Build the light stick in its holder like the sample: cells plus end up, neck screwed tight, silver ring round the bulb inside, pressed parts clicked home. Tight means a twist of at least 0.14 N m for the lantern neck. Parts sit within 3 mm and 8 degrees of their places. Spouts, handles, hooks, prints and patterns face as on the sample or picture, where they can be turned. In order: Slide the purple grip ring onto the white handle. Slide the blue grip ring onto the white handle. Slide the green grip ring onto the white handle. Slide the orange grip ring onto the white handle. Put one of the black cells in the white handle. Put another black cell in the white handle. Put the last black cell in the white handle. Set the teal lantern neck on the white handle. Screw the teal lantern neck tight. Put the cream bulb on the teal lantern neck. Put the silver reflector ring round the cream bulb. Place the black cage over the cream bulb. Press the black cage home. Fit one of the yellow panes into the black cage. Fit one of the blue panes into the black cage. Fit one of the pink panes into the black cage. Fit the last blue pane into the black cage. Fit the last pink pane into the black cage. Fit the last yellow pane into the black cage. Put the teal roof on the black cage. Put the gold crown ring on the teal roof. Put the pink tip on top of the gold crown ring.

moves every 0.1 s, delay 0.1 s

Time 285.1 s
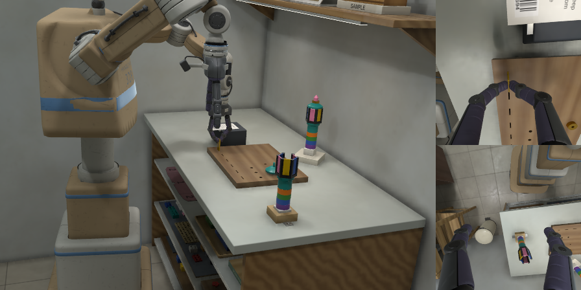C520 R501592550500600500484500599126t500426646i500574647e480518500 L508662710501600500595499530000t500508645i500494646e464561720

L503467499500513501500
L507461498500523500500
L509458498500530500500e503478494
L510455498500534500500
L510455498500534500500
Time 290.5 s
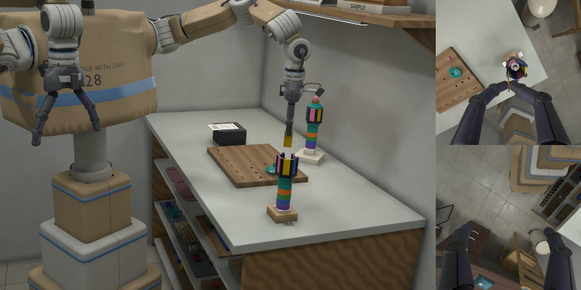C520 R423592502500600500566500575126t500426646i500574647e372518486 L557613588500600500481500402000t500508645i500494646e523530631

L502507502
L502508502
L500507501
hold
hold
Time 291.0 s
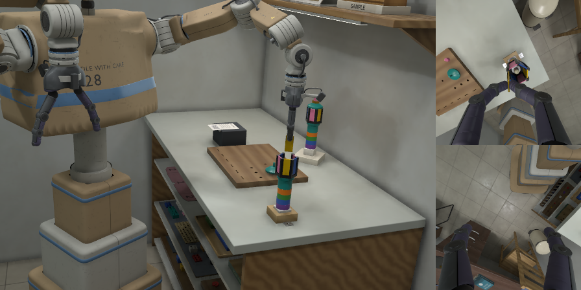C520 R423592502500600500566500575126t500426646i500574647e372518486 L558617588500600500481500402000t500508645i500494646e523532631

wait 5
L499500501
L499502501
L499504501
L499505501
hold
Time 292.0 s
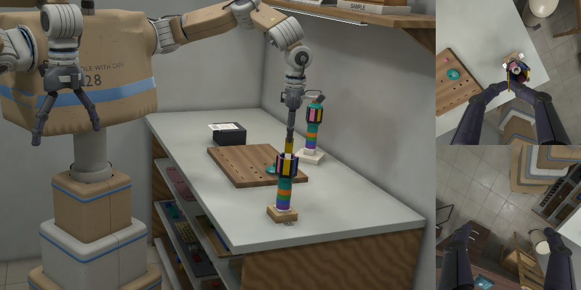C520 R423592502500600500566500575126t500426646i500574647e372518486 L558619588500600500481500402000t500508645i500494646e524533630

hold
hold
L498504501
L498510501
L499515501
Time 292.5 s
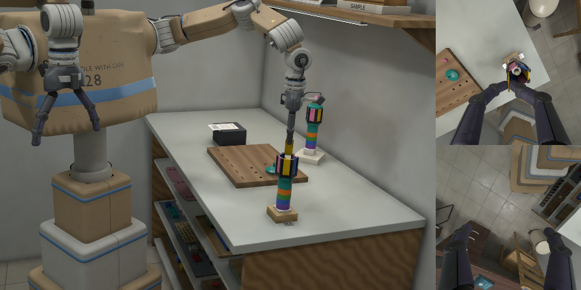C520 R423592502500600500566500575126t500426646i500574647e372518486 L558620588500600500481500402000t500508645i500494646e524534631

L499517502e505518497
L499516501e504517497
L499515501
L499511501500500500500
L498506501
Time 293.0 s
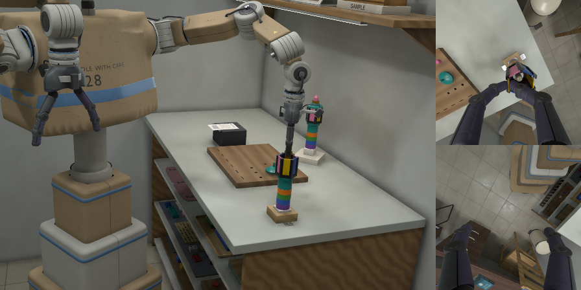C520 R423592502500600500566500575126t500426646i500574647e372518486 L558630588500600500481500402000t500508645i500494646e526541630

L498502501
hold
hold
Lt500491496i500513494
Lt500497499i500505498
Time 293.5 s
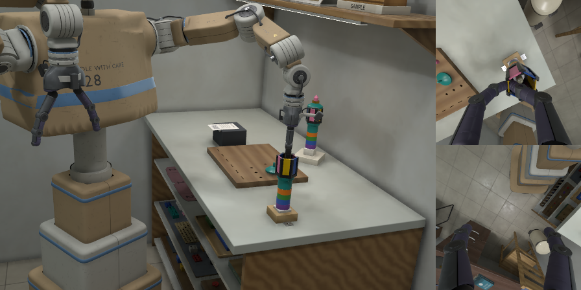C520 R423592502500600500566500575126t500426646i500574647e372518486 L558631588500600500482500402000t500508645i500494646e526542630

Lt500501500i500499500
Lt500503500i500497500
Lt500505500i500495500
Lt500508500i500492500
Lt500505500
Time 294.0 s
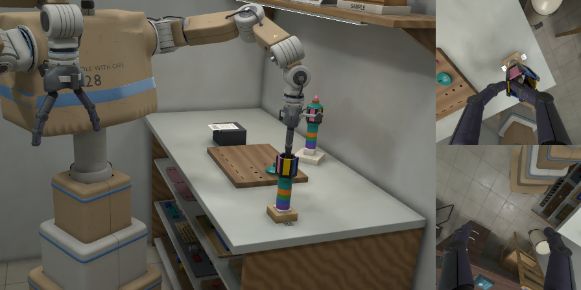C520 R423592502500600500566500575126t500426646i500574647e372518486 L558632588500600500482500402004t500511645i500491646e526542630

hold
Lt500501501
hold
L499497501
L499490501
